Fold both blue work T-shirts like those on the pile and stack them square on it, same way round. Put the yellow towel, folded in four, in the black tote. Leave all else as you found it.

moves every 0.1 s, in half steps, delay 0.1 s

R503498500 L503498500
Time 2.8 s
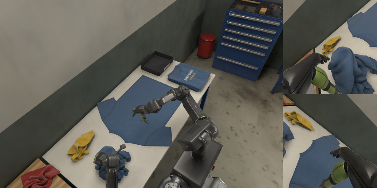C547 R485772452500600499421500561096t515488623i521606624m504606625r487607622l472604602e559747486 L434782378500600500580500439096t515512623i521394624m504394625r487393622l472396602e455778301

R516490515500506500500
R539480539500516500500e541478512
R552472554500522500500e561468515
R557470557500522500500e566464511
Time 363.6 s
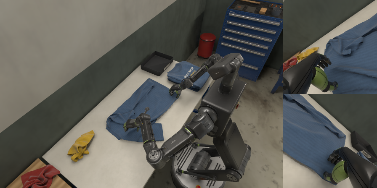C547 R557817546500600500420500560036t515521624i521572625m504573625r488573622l472575609e638744571 L473802452499600500593501464058t515490624i521417625m504416625r488416622l473416609e509745367

L585504494499480498500t500496500i500505500m500505500r500505500l500504500
Rm500500501 L584504495499480498500t500496500i500503500m500504500l500503500
L585504497499480498500t500496500i500504500m500505500r500505500l500504500
L585504494499480498500t500496500i500503500l500503500
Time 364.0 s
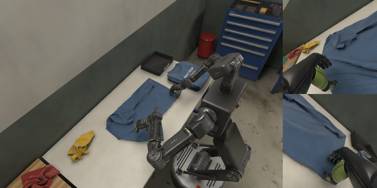C547 R557817546500600500420500560036t515521624i521572625m504573625r488573622l472575609e638744571 L490803451500600500598500479048t515486624i521423625m504422625r488422622l473420609e510749368

L584506495500482500500t500496500i500503500m500503500r500503500l500503500
L572518499500484500500m500501500e502540536
Ri499500500 L558530502499486498500t501492499i500504500m500502500r500501500
L553534501499488498500t500498500i500501500m500501500l500501500
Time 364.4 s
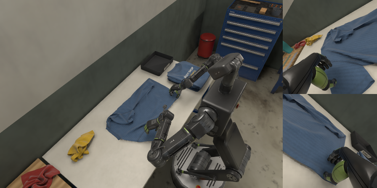C547 R557817546500600500420500560036t515521624i522572625m504572626r488573622l472575609e638744571 L507805450499600500600501493040t515481624i521426625m504426625r488425622l472424609e510757374

L550534500499490498500t500493499i500504500m500503500
L530538500t500502500i500499500m501500500
Rt500499501 L512540499t500502500m500499500
L502526499
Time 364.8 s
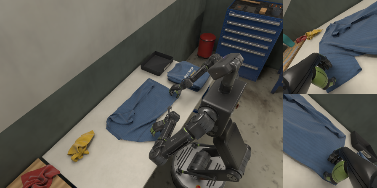C547 R557817546500600500420500560036t515521624i521572625m504572626r488573622l472575609e638744571 L517813450500600500600500500032t515476624i521430625m504428625r488426622l472424609e513765379

L502508499500500500500
Rm499501500
Rt500499500i501500501
hold
R502502499 L502500499
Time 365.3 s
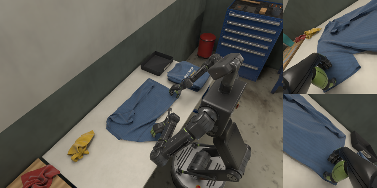C547 R557817546500600500420500560036t515521625i521572626m503572625r488573622l472575609e638744571 L517816450500600500600500500037t515479624i521427625m504427625r488426622l472424609e514767379

L500504500
Ri500501500 L500506500
Rt500499499m501500500 L502504499
L502502499
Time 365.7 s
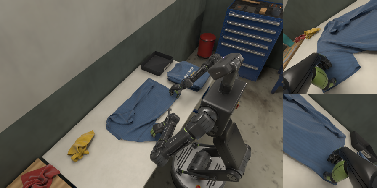C547 R557817546500600500420500560036t515521625i521572626m503572625r488573622l472575609e638744571 L517817450500600500600500500037t515479624i521428625m504427625r488426622l472424609e514767379

Ri500501499 L502504499
Rt499500500 L502504499
R502504499 L502504499i500499500
Ri500501500
Rt500504500i500499500m500499500r500494500l500494500
R502502499t501509499i500496500m500497500
